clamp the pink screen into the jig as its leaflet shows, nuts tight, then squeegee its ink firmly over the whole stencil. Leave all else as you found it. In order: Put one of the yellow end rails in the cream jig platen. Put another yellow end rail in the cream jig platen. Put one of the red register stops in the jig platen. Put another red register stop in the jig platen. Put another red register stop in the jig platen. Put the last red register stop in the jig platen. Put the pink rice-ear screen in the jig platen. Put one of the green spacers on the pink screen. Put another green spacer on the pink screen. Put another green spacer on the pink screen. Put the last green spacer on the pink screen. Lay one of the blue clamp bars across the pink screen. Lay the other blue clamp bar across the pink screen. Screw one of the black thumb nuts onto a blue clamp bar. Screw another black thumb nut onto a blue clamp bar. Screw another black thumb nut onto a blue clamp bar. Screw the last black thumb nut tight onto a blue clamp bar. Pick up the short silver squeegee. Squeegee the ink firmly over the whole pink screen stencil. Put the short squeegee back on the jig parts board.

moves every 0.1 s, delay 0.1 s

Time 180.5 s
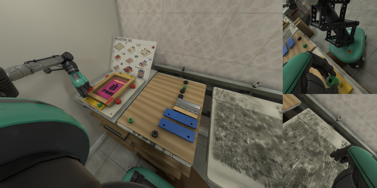C545 R624582269503600501552498585096t515488623i521606624m504606625r487607622l472604602e599587182 L404602359500600499437501577016t515469624i524438625m506438625r490458556l478458551e398534301 E530538

L503506497
L503507496
L503507496
L503506496
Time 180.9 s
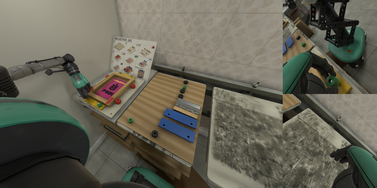C545 R624582269503600501552498585096t515488623i521606624m504606625r487607622l472604602e599587182 L404604359500600499437501578016t515469624i524438625m506438625r490458556l478458551e399534302 E530538

L503506497
L503506496
L503506496t500485495i498509497r500499499
L503506496
